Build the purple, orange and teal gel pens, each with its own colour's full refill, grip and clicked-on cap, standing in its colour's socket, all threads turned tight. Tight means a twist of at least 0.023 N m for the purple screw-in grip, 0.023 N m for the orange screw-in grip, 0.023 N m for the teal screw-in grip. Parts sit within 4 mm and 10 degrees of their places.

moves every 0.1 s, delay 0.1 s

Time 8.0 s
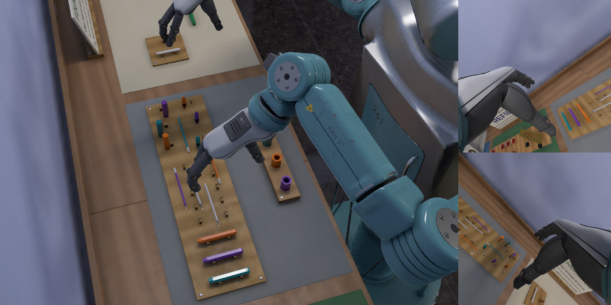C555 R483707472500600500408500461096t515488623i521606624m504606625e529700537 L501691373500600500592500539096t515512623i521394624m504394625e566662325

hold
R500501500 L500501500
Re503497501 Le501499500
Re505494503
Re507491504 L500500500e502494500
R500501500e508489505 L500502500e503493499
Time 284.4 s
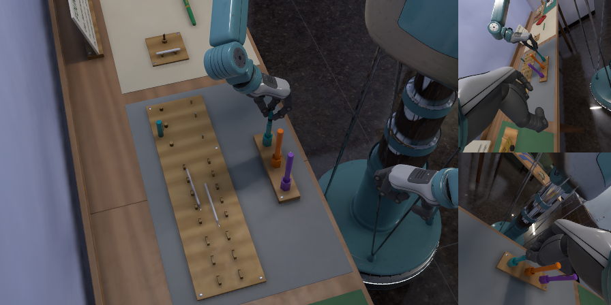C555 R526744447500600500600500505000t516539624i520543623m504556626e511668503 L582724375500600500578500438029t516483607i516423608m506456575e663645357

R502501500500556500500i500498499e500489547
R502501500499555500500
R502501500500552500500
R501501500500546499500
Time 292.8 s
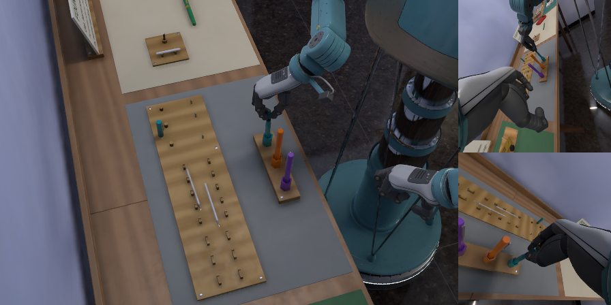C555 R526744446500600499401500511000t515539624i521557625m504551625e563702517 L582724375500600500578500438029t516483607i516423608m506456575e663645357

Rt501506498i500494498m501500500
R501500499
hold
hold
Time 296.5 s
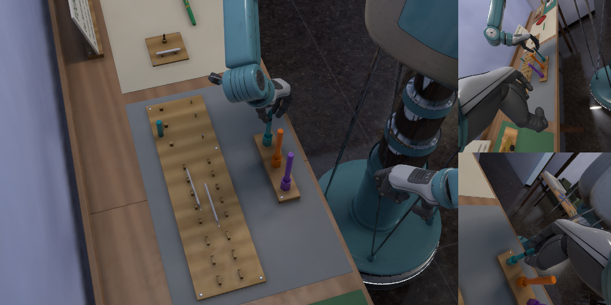C555 R526745446500600500572500570016t515531624i521562626m505563625e513668489 L582724375500600500578500438029t516483607i516423608m506456575e663645356

hold
R500500500500500500500
hold
Rt500505500i500494500m500495500
R500499500499501500500
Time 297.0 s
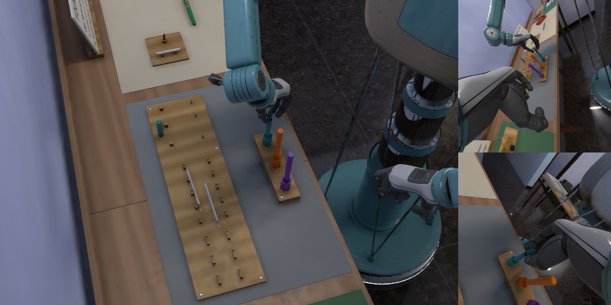C555 R526745446500600500572500570016t515531624i521562626m505562625e513667488 L582724375500600500578500438029t516483607i516423608m506456575e663645357

R500499500499502500500i500494500m500495500
R500500501500503500500t500504500i500493500m500495500
R500500500500509500500t500499500i500499499m500495500
R500500500500518500500m500495500
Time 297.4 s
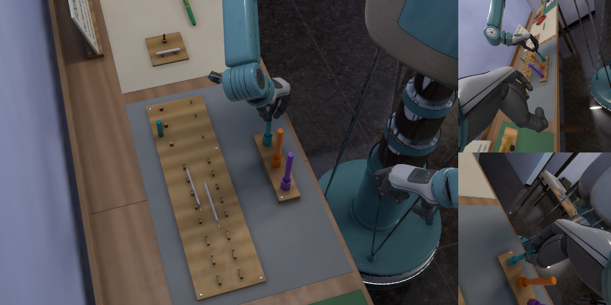C555 R526744446500600500574500567006t515535625i522556627m505556626e513667489 L582724375500600500578500438029t516483607i516423608m506456575e663645357

R500500500500531500500t501503499i499495498m500500499
R500501501500545500500t501508498i499492499m500500499
R500500501500554500500t501511497i499490498m500499499e495497543
R500500500499558500500t502512497i499489497m500498499
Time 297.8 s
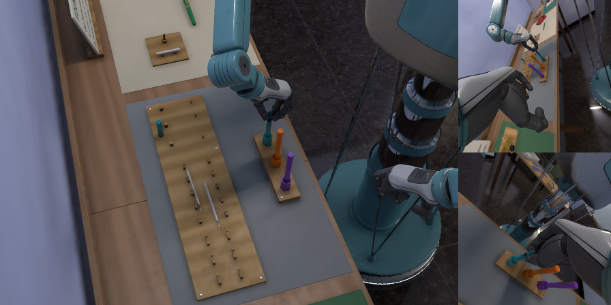C555 R526744446499600500598501520004t514535624i521555626m505554625e511668498 L582724375500600500578500438029t516483607i516423608m506456575e663645357

R500500500499559499500
R500500500499559499500i499490496
R500500500499555500500e501486541
R500500500499547500500
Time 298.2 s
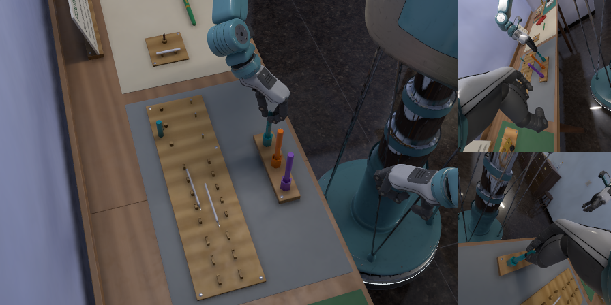C555 R526745446499600501580501439002t513536624i522553626m505553624e511665518 L582724375500600500578500438029t516483607i516423608m506456575e663645357

R501500500499540500500
R502500500499537499500t505511497e508501522
R502500499499536499500e517515524
R501500499500537499500e524524523
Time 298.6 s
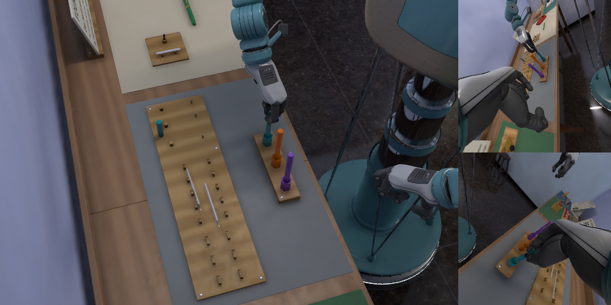C555 R526745446500600500532500405001t513536624i522553626m505553624e512662530 L582724375500600500578500438029t516483607i516423608m506456575e663645357

R500500499500539500500
R500500499500545500500
R499500499500553500500
R498500500500558501500
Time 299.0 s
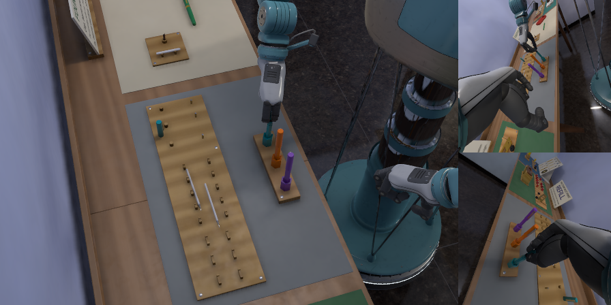C555 R527744445501600500472500404001t513537624i522553626m505553624e524673538 L582724375500600500578500438029t516483607i516423608m506456575e663645356

R498500500500559501500t506510497m500498499
R499501500500560501500
R499501500501560500500
R500501500501559500500
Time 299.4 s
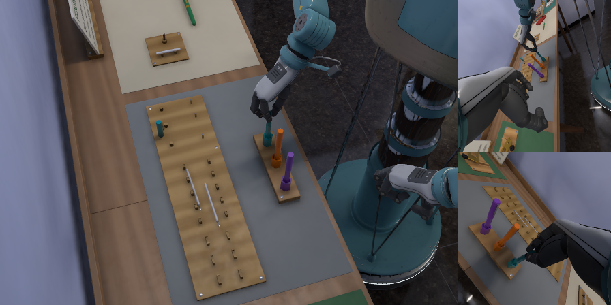C555 R526744445500600499409499458001t514536624i522553626m504553624e550694532 L582724375500600500578500438029t516483607i516423608m506456575e663645356

R502501499501555500500e537519444
R503500499501535500500
R502500499501513500500
hold
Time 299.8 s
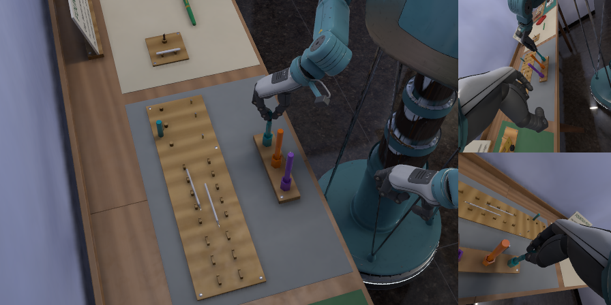C555 R526744446500600499402500520001t515536624i522553626m504553624e566703513 L582724375500600500578500438029t516483607i516423608m506456575e663645357

hold
Rt503508498i499493498m500499500
R500500499500497500500t501503499i500498499
R500500499500491500500t500499500i500501500m500501500
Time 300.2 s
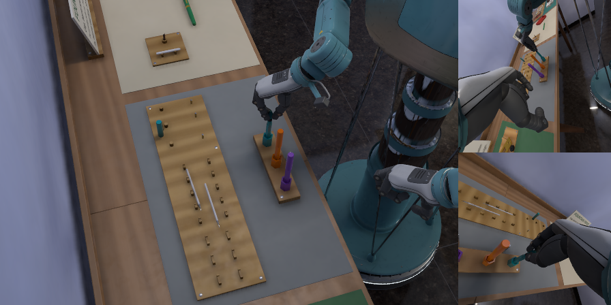C555 R526745445500600500402500520002t515536624i522554626m504553624e566703512 L582724375500600500578500438029t516483607i516423608m506456575e663645357

R500500500500484500500t500498500
R500500500500473500500t500498500i500502500m500503500
R500500500500463500500t500498500i500502500m500503500e470486537
R500500500500454500500t500495499i500507499m500506500
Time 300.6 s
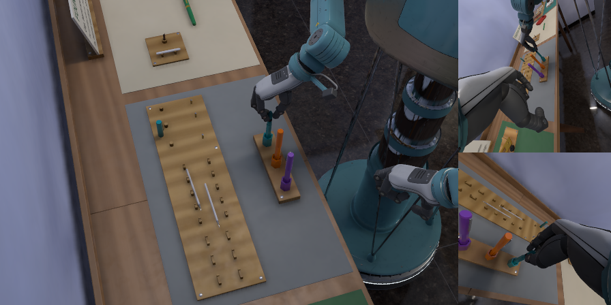C555 R526745445500600500401499489006t515534625i522555626m504555624e562702519 L582724375500600500578500438029t516483607i516423608m506456575e663645357

R501500500500448500500t500496500i499507500m500506501
R501500500500446500500t500498500i499506500m500505501e445459535
R501500500500446499500m500503501
R501500500500445499500
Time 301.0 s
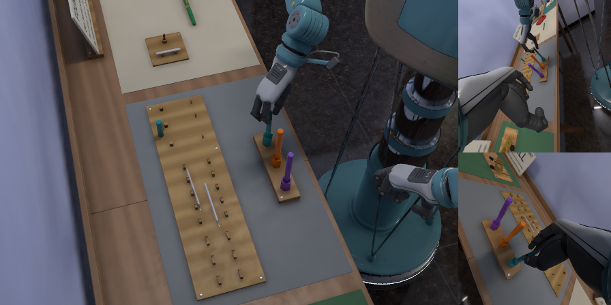C555 R526745445499600500435500424016t515530624i521562626m504561625e543689536 L582724375500600500578500438029t516483607i516423608m506456575e663645357

R500500500500446499500m500501500
R499499501500452499500
R497498501500459499500
R497499501499462500500
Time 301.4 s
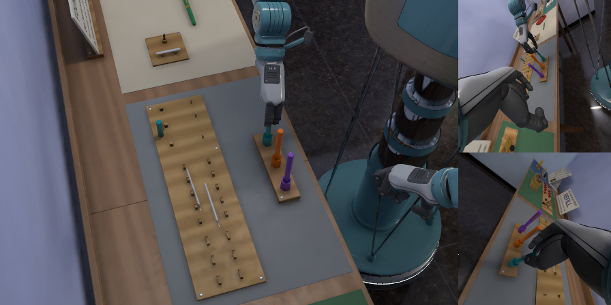C555 R527745446500600501503501400017t515531625i521563626m504562625e521670536 L582724375500600500578500438029t516483607i516423608m506456575e663645357

R497500500499464500500
R498500500500465500500
R500499499500463500500
R501499499500456499500
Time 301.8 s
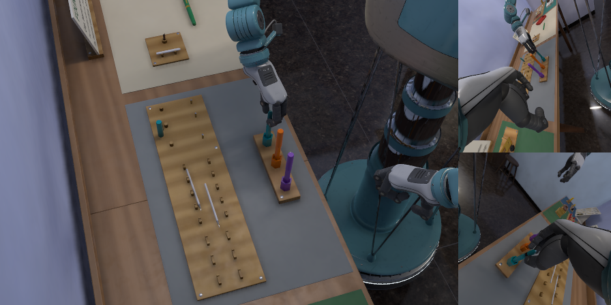C555 R526745446499600500553501415017t515531625i521563626m504562625e513663529 L582724375500600500578500438029t516483607i516423608m506456575e663645357

R501499499500449499500
R500499499500446500500
R500500499500445500500e498508453
R500500500501445501500
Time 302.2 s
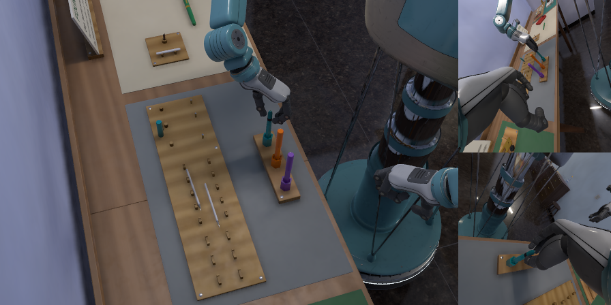C555 R526745446500600499596500472017t515531625i521563626m504562625e511667515 L582724375500600500578500438029t516483607i516423608m506456575e663645357

R499500500501446501500
R499501500500446501500
R500500499500450501500e503496461
R500500499501469501500
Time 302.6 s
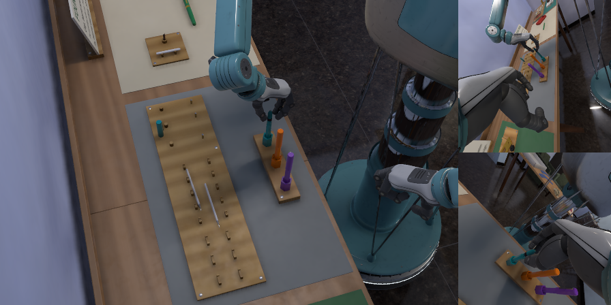C555 R526745446501600499588500548017t515531625i521563626m504562625e512669497 L582724375500600500578500438029t516483607i516423608m506456575e663645357

hold
hold
hold
R500500500
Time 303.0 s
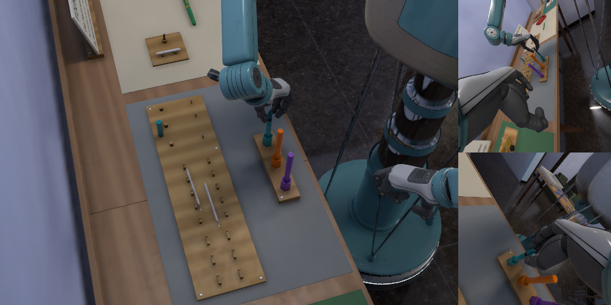C555 R526745446500600500577500563017t515531625i521563626m504562625e512667490 L582724375500600500578500438029t516483607i516423608m506456575e663645357

hold
R500500501
hold
hold
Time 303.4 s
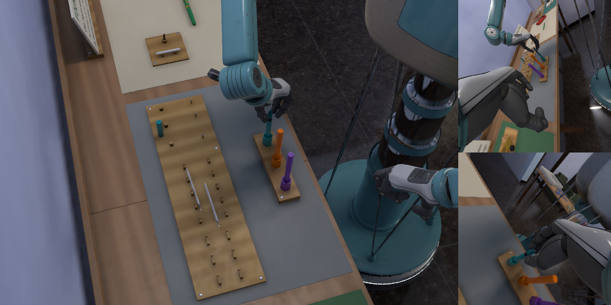C555 R526744446500600500578500563017t515531625i521563626m504562625e512667490 L582724375500600500578500438029t516483607i516423608m506456575e663645357

hold
Rt500504500i500495499m500497500
R500500500500501500500t500506500i500493499m500495500
R500500500500503500500
R500500500500506500500t500505500i500495500m500495500
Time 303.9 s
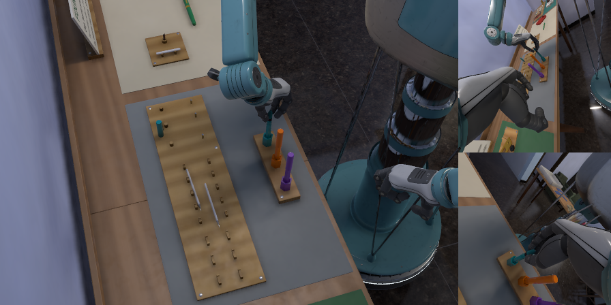C555 R526744446500600500578500562009t515534625i521558625m504559625e512667491 L582724375500600500578500438029t516483607i516423608m506456575e663645357

R500500500500514500500t501500500i500501500m500495500
R500500500500525500500i500501500m500495500
R500500500500539500500m500495500
R500501501500551500500t500506498i500496499m500500499e495497540
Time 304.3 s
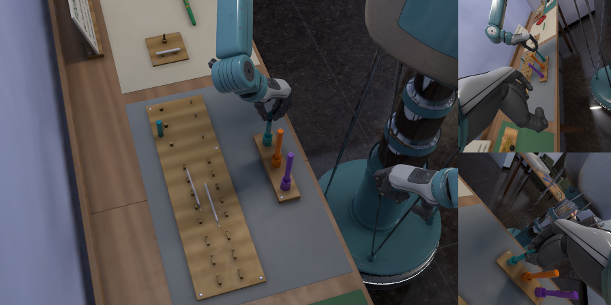C555 R526744446500600500592500538006t515535625i521558625m504553625e512668495 L582724375500600500578500438029t516483607i516423608m506456575e663645357

R500500501499556500500t501510497i500493498m500500499
R500500500499557499500t501511497i500492498
R500500500499557499500t502511497m500499499
R500500500500555500500i499493498m500498499
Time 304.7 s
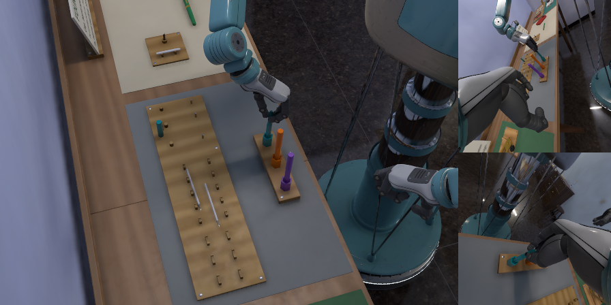C555 R526745446500600500591500459002t514538624i522557625m504553625e511666513 L582724375500600500578500438029t516483607i516423608m506456575e663645357

R500499500500548500500i499492497
R500500500499540500500
R501500499499536500500t503509497
R502500499499535499500e512507520
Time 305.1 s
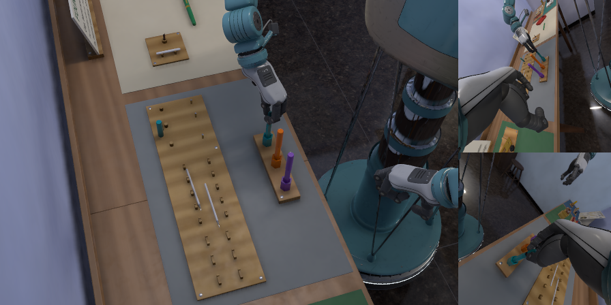C555 R525745446499600501546501411001t514539624i522556625m504552624e512662527 L582724375500600500578500438029t516483607i516423608m506456575e663645357

R502499499499536499500e522521523
R501500500500536500500
R500500499500541500500e535534518
R499500498500550500500
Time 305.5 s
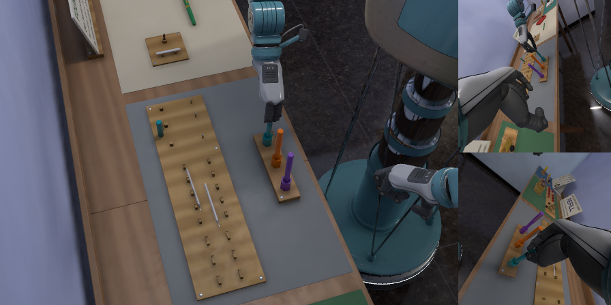C555 R526745446500600500496500400001t514539624i522556625m504552624e519668536 L582724375500600500578500438029t516483607i516423608m506456575e663645357

R498500500500557501500
R498500500500558501500
R498501500500558501500t504509497e562548473
R499501500501558500500
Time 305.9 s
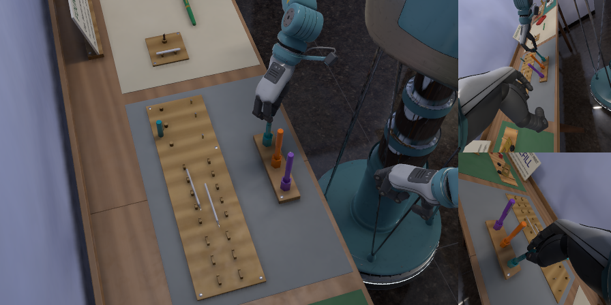C555 R526745445501600499426500433001t514539624i522556625m504552624e541688537 L582724375500600500578500438029t516483607i516423608m506456575e663645357

R500501500501558500500
R501501500501558500500e544525443
R502501500501543500500e523513455
R502500499501520500500
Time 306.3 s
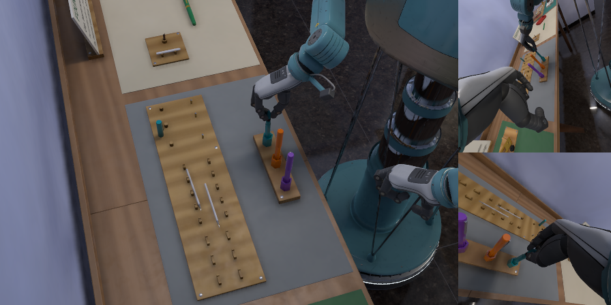C555 R526745446500600499400500509001t515538624i522556625m504552624e564702519 L582724375500600500578500438029t516483607i516423608m506456575e663645357

hold
hold
Rt504509497
Rt502504499i499496499
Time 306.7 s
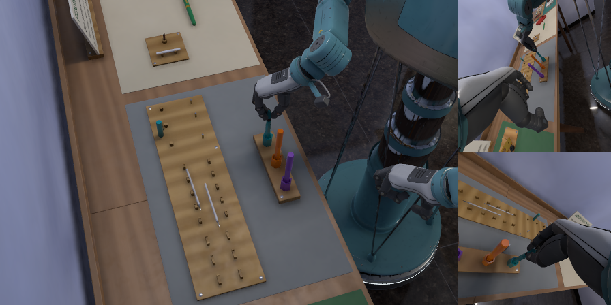C555 R526745446500600499402500519001t515538624i522556625m504552624e566703513 L582724375500600500578500438029t516483607i516423608m506456575e663645357

R500500499500497500500t499500500i500501500m500501500
R500500500500492500500t500499500
R500500500500485500500t500498500i500501500m500502500
R500500500500473500500t500498500i500502500m500503500
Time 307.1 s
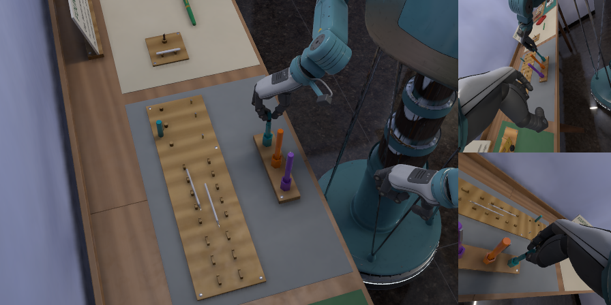C555 R526745446500600500401500511003t514537624i522558626m504553624e565703515 L582724375500600500578500438029t516483607i516423608m506456575e663645357

R500500500500462500500t500497500i500503500m500504500e469484538
R500500501500451500500t501495500i500505500m500508501
R500500500500444500500i499503500
R501500500500441500500t501497500
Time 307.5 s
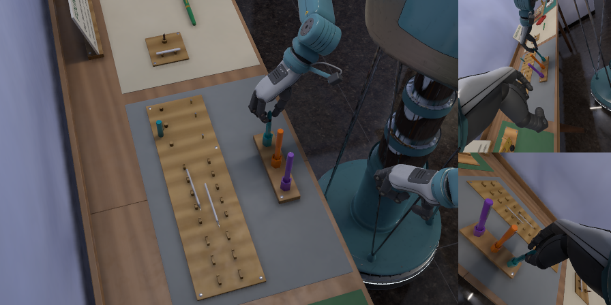C555 R526745446500600500412500452012t515533624i522562626m504559625e553697529 L582724375500600500578500438029t516483607i516423608m506456575e663645357

R501500500500441499500e436447522
R500500500500444499500
R499500501500448499500
R499499501500454499500
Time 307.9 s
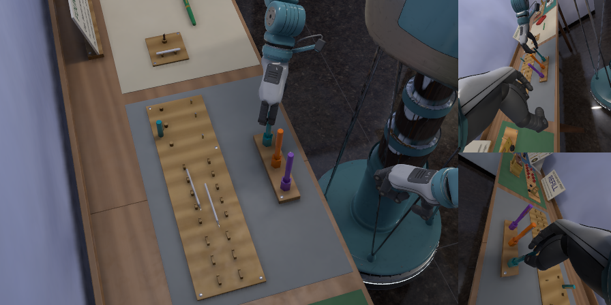C555 R527745446499600501477501403016t515531624i521562626m504562625e528677538 L582724375500600500578500438029t516483607i516423608m506456575e663645357

R498499501499461499500
R497499500499465499500
R497500500500466500500
R498500500500464500500
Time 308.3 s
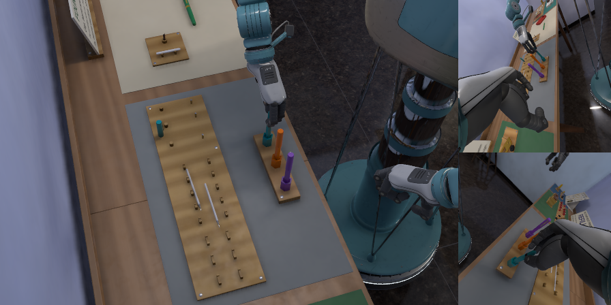C555 R526745446500600500533500406016t515531624i521562626m504562625e514663532 L582724375500600500578500438029t516483607i516423608m506456575e663645357

R500500499500461500500
R501499499500458500500
R501499499500451500500
R500500500500444500500
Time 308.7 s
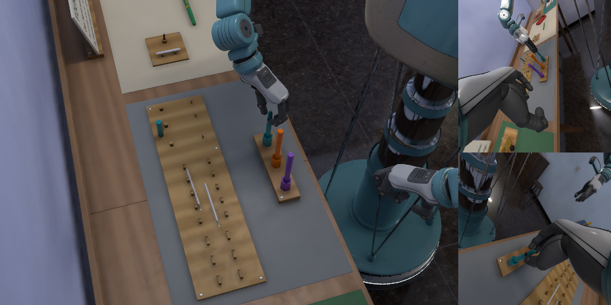C555 R526745446499600500580501440016t515531624i521562626m504562625e512665523 L582724375500600500578500438029t516483607i516423608m506456575e663645357

R500500500500441500500
R500500499500440500500e500504447
R500500499501440501500
R499500499501440501500e503497452
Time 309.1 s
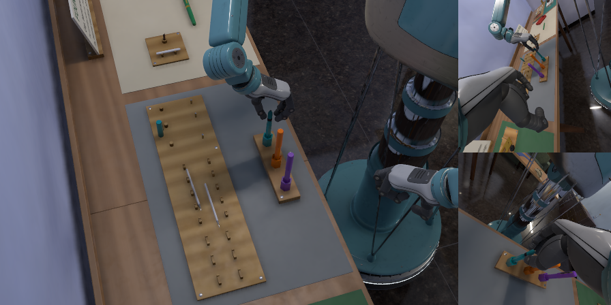C555 R526745446501600499598499522016t515531624i521562626m504562625e512669503 L582724375500600500578500438029t516483607i516423608m506456575e663645357

R499501500500440501500
R499500500500445501500
R500500500500466501500
hold
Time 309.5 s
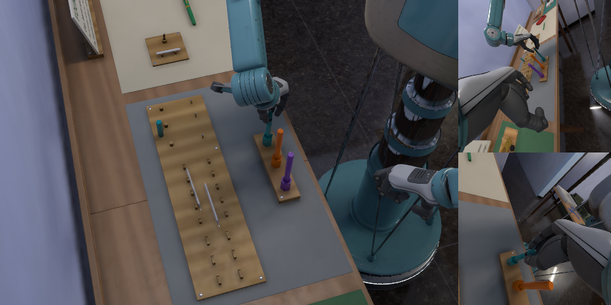C555 R526745446501600500552500586016t515531624i521562626m504562625e513668487 L582724375500600500578500438029t516483607i516423608m506456575e663645356

hold
hold
R500500499501501501500t500503500i500496500m500497500
R500500499501502501500t500505500i500494500m500495500
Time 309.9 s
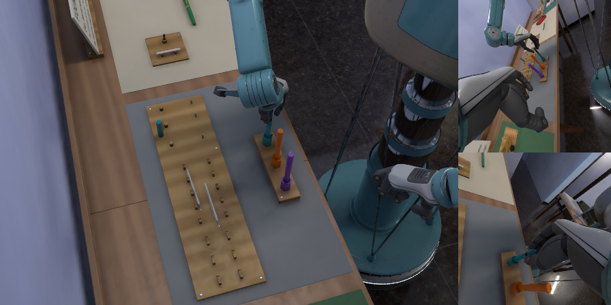C555 R525745446500600500548500587016t515531624i521562626m504562625e514668485 L582724375500600500578500438029t516483607i516423608m506456575e663645356

R500500499500503501500i500494500
R500501500500506500500t500504500i500494500m500495500
R500500500500514500500t500502500i500495500m500495500
R500500500500525500500t500499500i500499499m500495500e497499511
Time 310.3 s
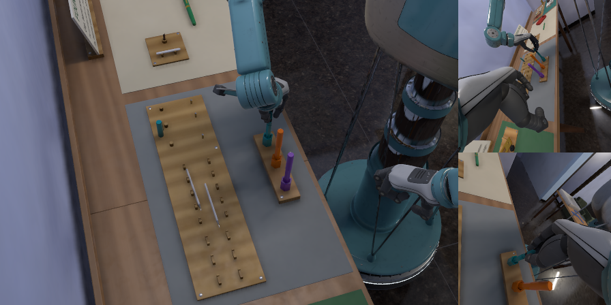C555 R525745446500600501555500584006t515535624i521557626m504556625e514668485 L582724375500600500578500438029t516483607i516423608m506456575e663645356

R500501501499538500500m500495500
R500501501499548500500t501505498i500495498m500500499
R500500501499553500500t501509498i499492498m500500499
R500499500500554500500t501512496i499490497m500500498e494497542
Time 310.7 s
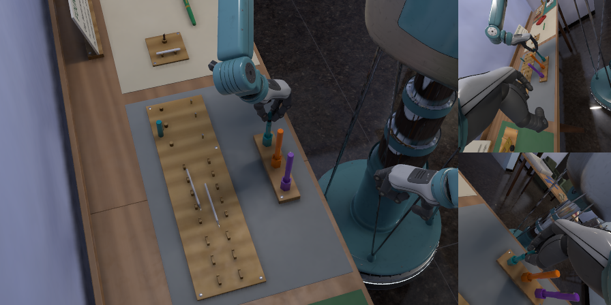C555 R526745446499600500592501539004t515535624i521555625m504553625e512668494 L582724375500600500578500438029t516483607i516423608m506456575e663645357

R500499500500554500500t501511497i499492497m500498498
R500500500499553500500
R500500500499553500500t502509497
R500500500499553500500m500498499
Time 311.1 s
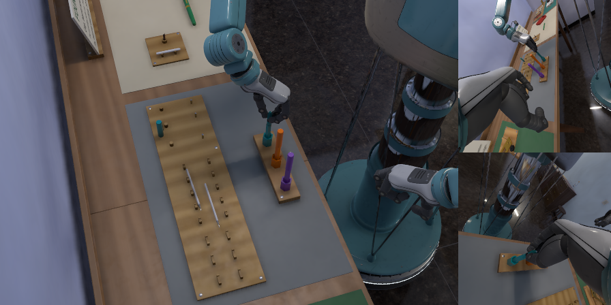C555 R526745446499600501592502462002t514537624i521554625m504553624e511667512 L582724375500600500578500438029t516483607i516423608m506456575e663645356

R500500500499547500500
R501500500499541500500
R501500500499538500500
R502500500499537500500e511505521
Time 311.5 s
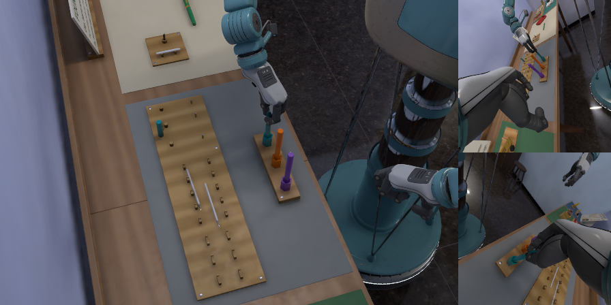C555 R525745446499600501548502413002t514537624i521554625m504553624e512663527 L582724375500600500578500438029t516483607i516423608m506456575e663645356

R502499499499536499500e522520524
R501500499499539500500
R500500499500545501500e538536519
R499500499500550501500
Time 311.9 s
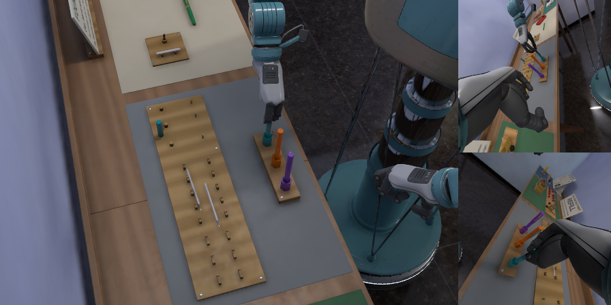C555 R526745446500600501495501400002t514536624i521553625m504553624e519669536 L582724375500600500578500438029t516483607i516423608m506456575e663645356

R498500500499553501500
R498500500499555501500
R498501500500555501500
R499501500500555500500
